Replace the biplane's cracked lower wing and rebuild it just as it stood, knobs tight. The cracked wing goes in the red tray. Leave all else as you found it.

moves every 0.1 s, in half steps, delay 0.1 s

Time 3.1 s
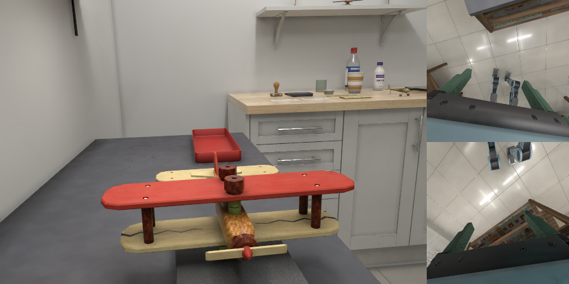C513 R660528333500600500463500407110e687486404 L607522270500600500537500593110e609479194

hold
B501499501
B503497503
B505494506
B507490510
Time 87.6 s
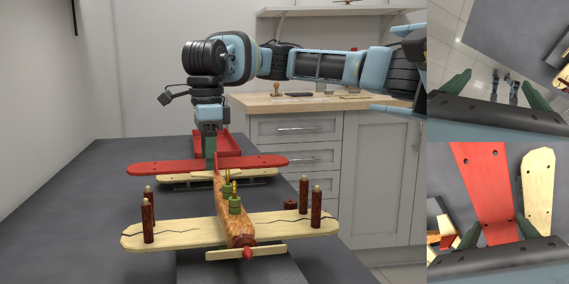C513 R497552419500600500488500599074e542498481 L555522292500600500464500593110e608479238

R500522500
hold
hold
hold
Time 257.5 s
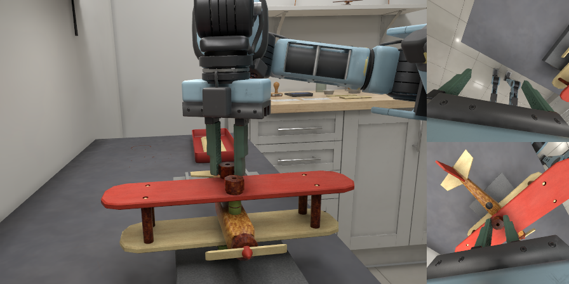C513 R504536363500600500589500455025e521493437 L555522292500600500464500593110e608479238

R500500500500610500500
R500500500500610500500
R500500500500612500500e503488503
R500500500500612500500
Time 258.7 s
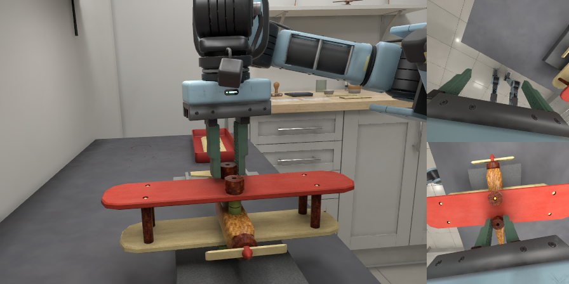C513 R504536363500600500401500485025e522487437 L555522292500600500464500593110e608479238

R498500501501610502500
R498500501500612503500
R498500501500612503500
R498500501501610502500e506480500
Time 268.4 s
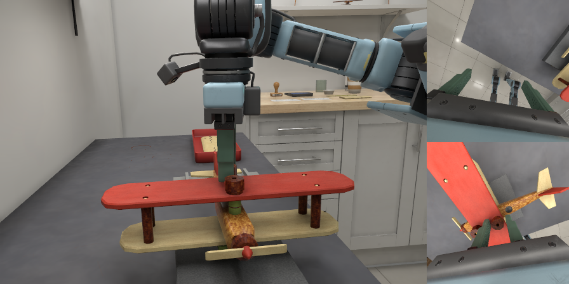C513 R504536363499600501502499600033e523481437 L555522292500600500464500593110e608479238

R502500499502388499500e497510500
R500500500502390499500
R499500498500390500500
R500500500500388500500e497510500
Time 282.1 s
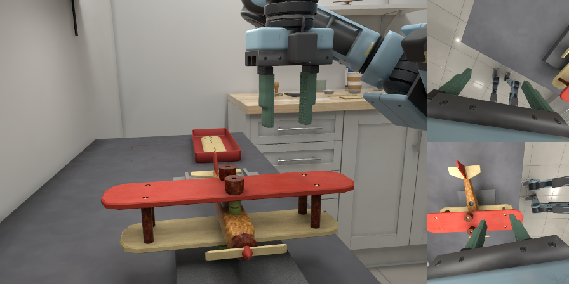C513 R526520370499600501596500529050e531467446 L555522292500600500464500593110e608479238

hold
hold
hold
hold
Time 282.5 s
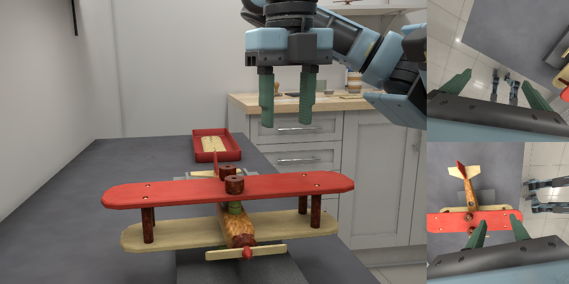C513 R526520370499600501596500529050e531467446 L555522292500600500464500593110e608479238

hold
hold
hold
hold
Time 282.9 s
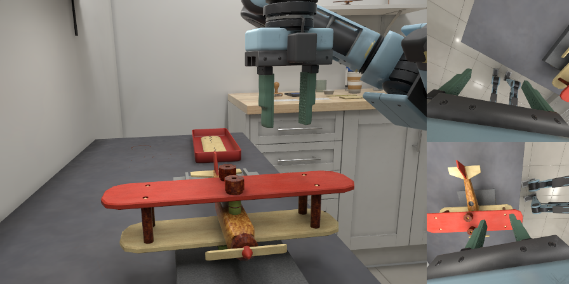C513 R526520370499600501596500529050e531467446 L555522292500600500464500593110e608479238

done
